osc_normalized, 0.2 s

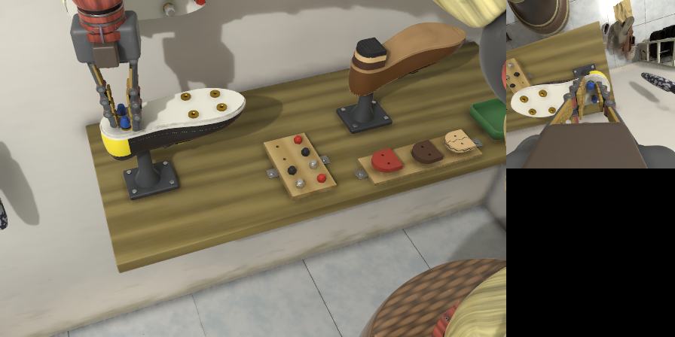R 646 264 193, 0 0 -100, 34 94 0, 22. Camera -60 391 787, 61 -32 -72, -45 -89 1

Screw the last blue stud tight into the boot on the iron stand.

[0.000, 0.000, 0.000, 0.000, 0.000, 0.000, 0.83]
